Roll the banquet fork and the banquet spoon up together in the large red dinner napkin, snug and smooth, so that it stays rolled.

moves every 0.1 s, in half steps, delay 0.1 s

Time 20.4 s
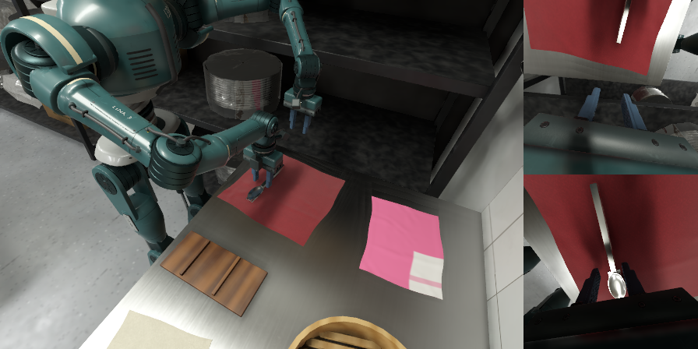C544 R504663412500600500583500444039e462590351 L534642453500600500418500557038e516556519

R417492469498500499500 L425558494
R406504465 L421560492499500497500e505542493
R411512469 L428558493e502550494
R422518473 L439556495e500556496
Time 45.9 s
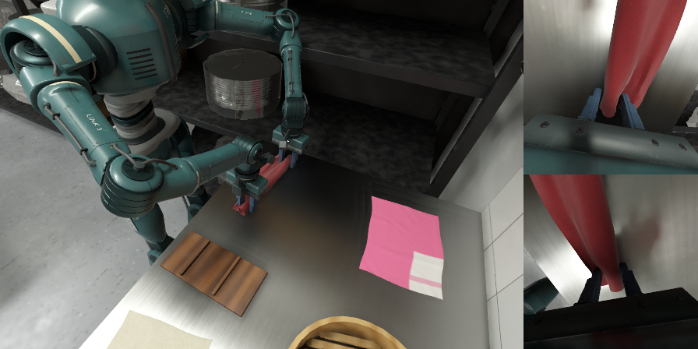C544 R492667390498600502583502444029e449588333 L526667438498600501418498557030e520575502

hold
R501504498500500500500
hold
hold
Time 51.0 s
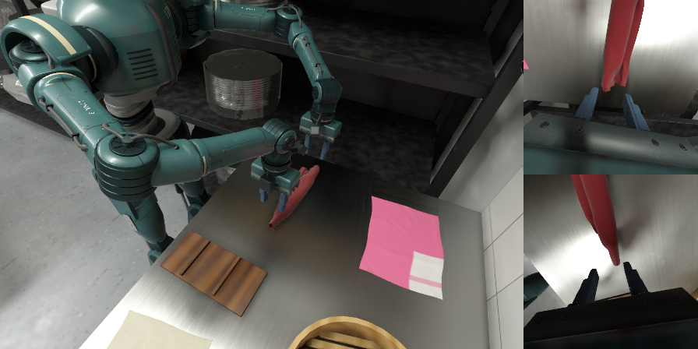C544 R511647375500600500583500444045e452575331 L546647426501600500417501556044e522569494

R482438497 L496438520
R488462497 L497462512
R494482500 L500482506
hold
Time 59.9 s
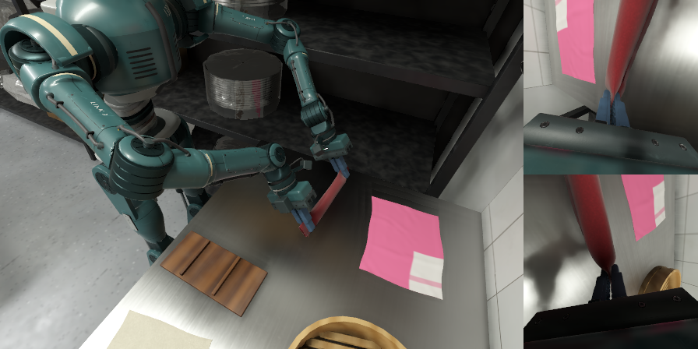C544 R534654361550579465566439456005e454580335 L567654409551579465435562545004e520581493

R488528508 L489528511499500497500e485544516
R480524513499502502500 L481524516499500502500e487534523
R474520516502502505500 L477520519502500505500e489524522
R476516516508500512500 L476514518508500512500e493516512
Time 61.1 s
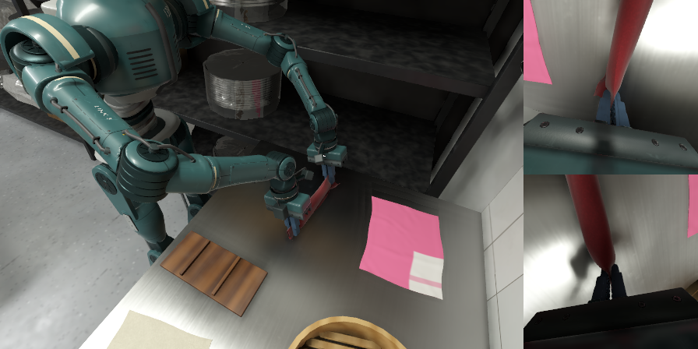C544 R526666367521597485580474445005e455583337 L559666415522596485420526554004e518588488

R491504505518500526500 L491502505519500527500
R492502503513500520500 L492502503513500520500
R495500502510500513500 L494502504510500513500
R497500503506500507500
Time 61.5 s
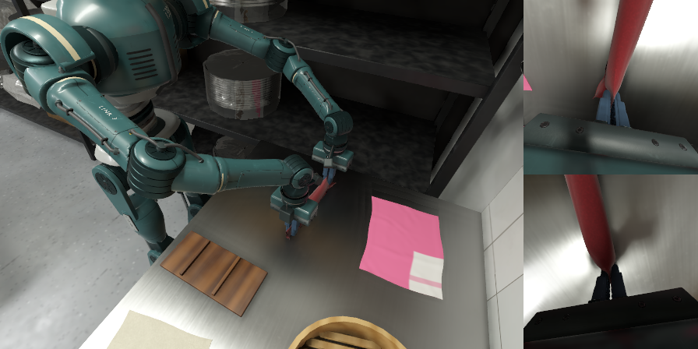C544 R524667367503600498582496444005e458585341 L557667416503600498418504556004e517588477

L500500500501500503500
R500500500 L500500500
hold
hold
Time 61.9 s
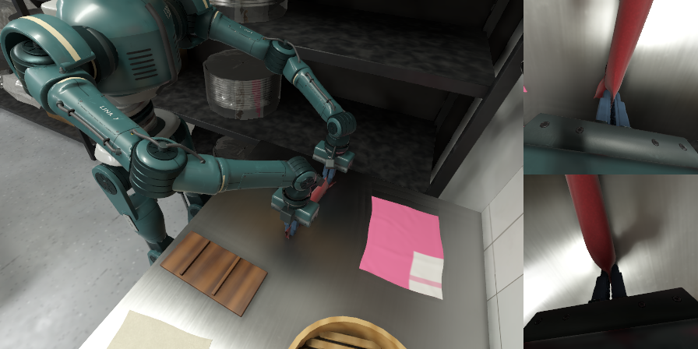C544 R524667368500600500583500444005e458585341 L557667416500600500418500557004e517588475

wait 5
R500500500500500500540 L500500500500500500540
R500498500 L500498500500500500540
L500498500500500500540
R500496500 L500498500500500500531
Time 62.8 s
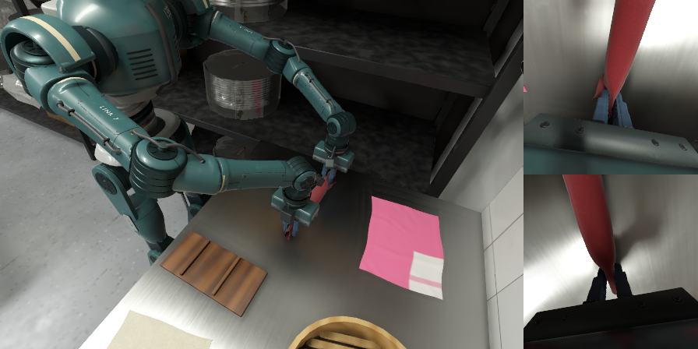C544 R524666368500600500583500444020e458585341 L557667416500600500418500557014e517588475

R500490500 L500490500
R500480500 L500478500
R497464501 L499462502
R495448502 L496450505
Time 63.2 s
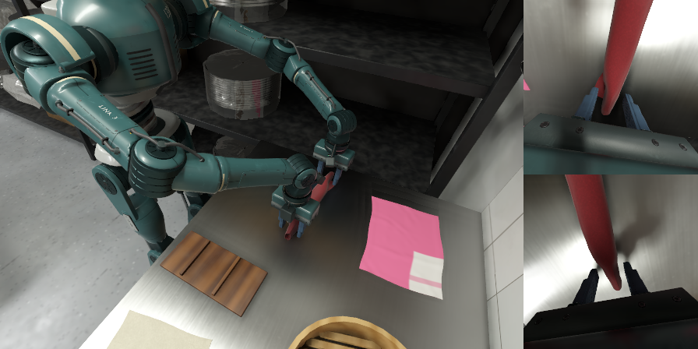C544 R524664368500600500583500444045e458584341 L557664416500600500418500557045e517587476

R484438507 L489440513
R472432510 L480432522
R459428516 L471428534e512460561
R450428519 L467428541e509460564
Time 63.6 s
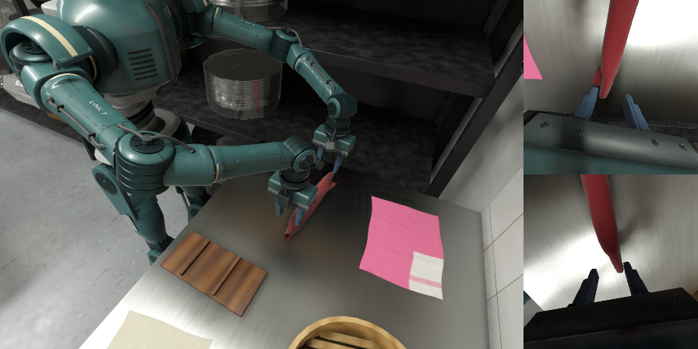C544 R520651369500600500583500444045e455577335 L555652419500600500418500557045e520581484

R448432518 L464432542e504468560
R453440516 L467440539e501474552
R465456512 L476456529e500478539
R477472508 L484472519
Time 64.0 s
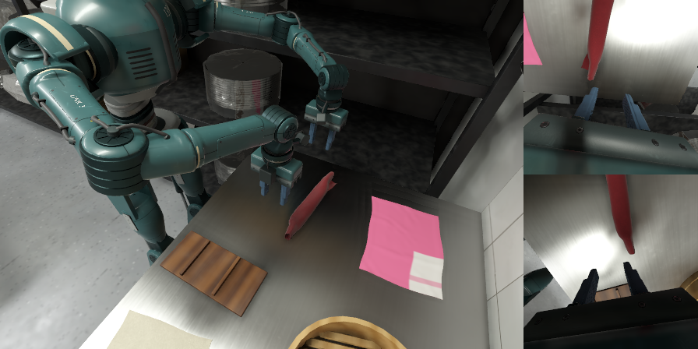C544 R510636373501600500583499444045e450569328 L547636428500600499418501557045e521574498

R490486503 L493488508
L499496502
L500500500
R500502500
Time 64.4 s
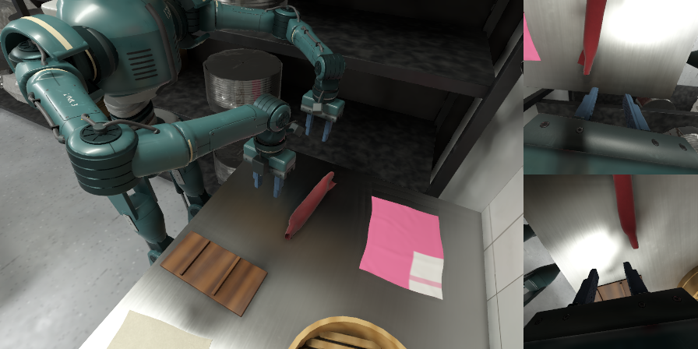C544 R507632373500600500583500443045e448567326 L545633430500600499418500557045e521572501

hold
hold
hold
hold
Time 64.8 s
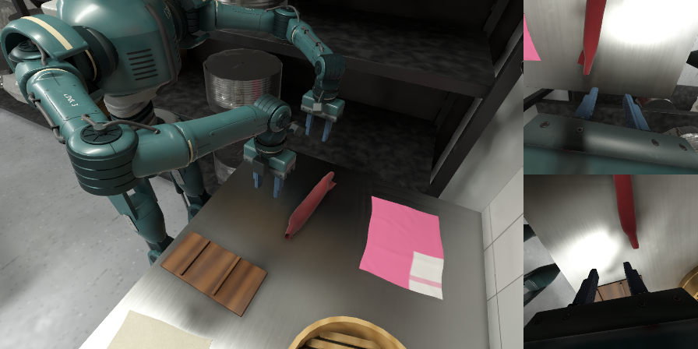C544 R506632374500600500583500444045e448568326 L545632430500600500418500557045e521572501

hold
hold
hold
hold
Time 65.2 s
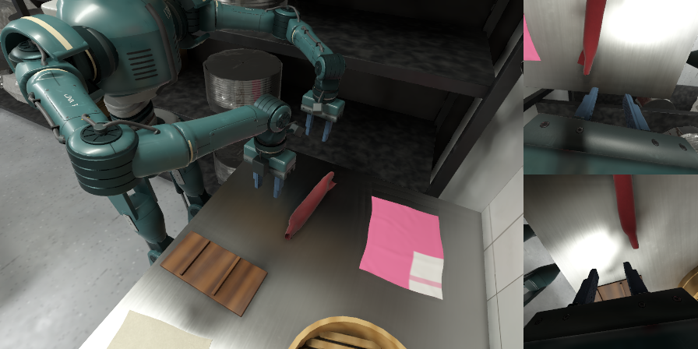C544 R506632373500600500583500444045e448568326 L545633430500600500418500557045e521572501

done
